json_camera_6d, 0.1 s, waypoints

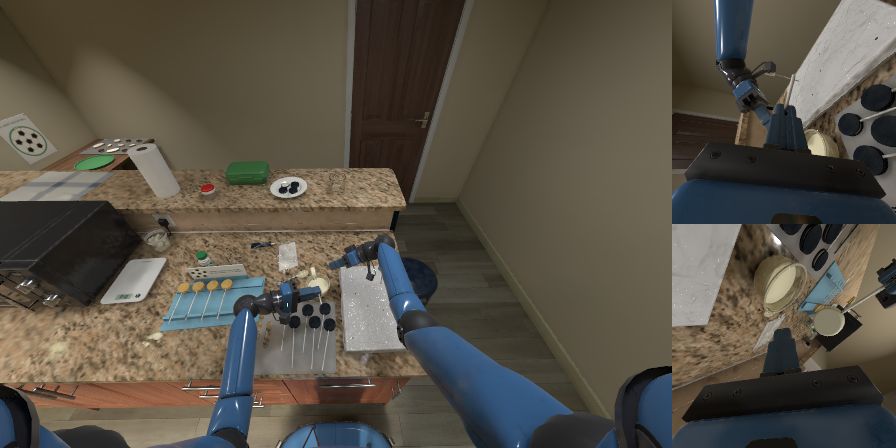R -10 164 887, -81 40 43, -42 11 -90, 0. L -66 231 766, 90 -8 44, -14 87 46, 3. Base. Camera 1775, 0 -72 -69
{"right": {"position": [-0.010, 0.164, 0.887], "rotation": [0.405, 0.911, -0.074, -0.423, 0.115, -0.899], "gripper": 0.000}, "left": {"position": [-0.066, 0.231, 0.766], "rotation": [0.419, 0.478, -0.772, -0.144, 0.874, 0.464], "gripper": 0.003}, "base": [0.000, 0.000, 0.000]}

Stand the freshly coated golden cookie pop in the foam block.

{"right": {"position": [0.008, 0.160, 0.870], "rotation": [0.382, 0.893, -0.239, -0.438, -0.053, -0.897], "gripper": 0.002}, "left": {"position": [-0.072, 0.228, 0.764], "rotation": [0.312, 0.542, -0.780, -0.130, 0.838, 0.530], "gripper": 0.006}, "base": [0.000, -0.001, 0.000]}
